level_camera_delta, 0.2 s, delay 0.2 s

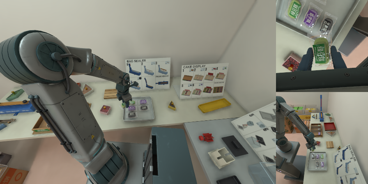R -85 563 433, 1 100 0, 58 -1 -82, 37. Base. Head -86 46. Camera 723, 0 72 70, 100 0 0

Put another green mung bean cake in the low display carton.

R377500495500440501499
